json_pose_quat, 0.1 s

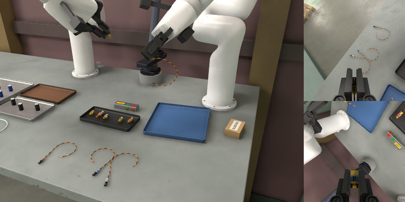R 375 60 313, -62 38 -69, 39 -61 -69, 11. L 362 215 271, 78 -28 -56, -57 -68 -46, 5. Camera 958 561 473, -77 -45 -46, -50 87 -2
{"right": {"position": [0.375, 0.060, 0.313], "rotation": [0.311, -0.863, -0.315, 0.243], "gripper": 0.011}, "left": {"position": [0.362, 0.215, 0.271], "rotation": [0.054, -0.789, 0.396, -0.467], "gripper": 0.005}}

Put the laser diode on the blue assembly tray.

{"right": {"position": [0.370, 0.058, 0.297], "rotation": [0.280, -0.893, -0.284, 0.208], "gripper": 0.000}, "left": {"position": [0.361, 0.216, 0.271], "rotation": [0.054, -0.789, 0.397, -0.467], "gripper": 0.000}}
